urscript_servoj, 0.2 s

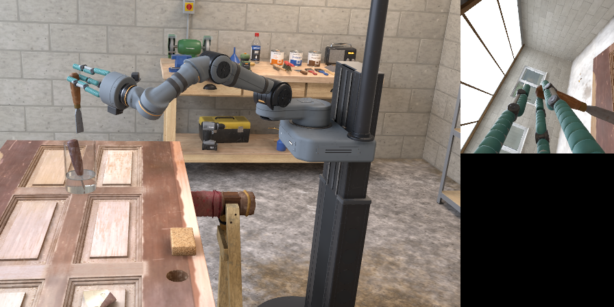R joints -10 -21 60 60 -134 94 -56, 851 90 1286, 75 -64 13, -52 -71 -48, 33. Torso joints 843. Base. Camera 682 1789 1625, -18 -93 -32, -98 17 6
servoj([-0.1776, -0.3707, 1.0443, 1.0557, -2.3414, 1.6396, -0.9793])
rq_move(190)
set_torso([0.843])
set_base([0.000, 0.000, 0.0000])

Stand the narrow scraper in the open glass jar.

servoj([-0.1771, -0.3711, 1.0433, 1.0564, -2.3404, 1.6398, -0.9797])
rq_move(218)
set_base([0.000, 0.000, -0.0001])
